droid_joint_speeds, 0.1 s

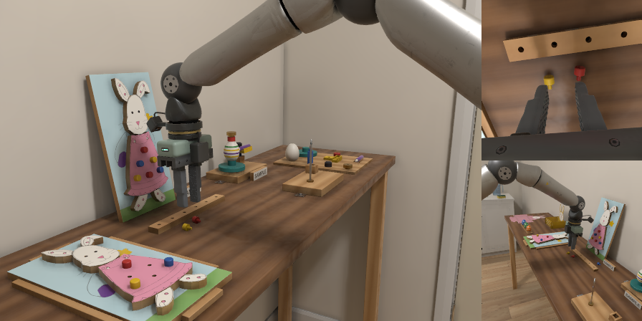R joints 11 48 16 72 -12 63 9, 667 -18 861, -4 1 -100, -6 -100 -1, 28. Torso joints 449. Camera 160 632 1129, 50 -84 -23, -86 -51 -1

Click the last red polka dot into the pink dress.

[0.01, 0.33, -0.11, -0.48, 0.11, 0.40, 0.22, 0.75, 0.000]
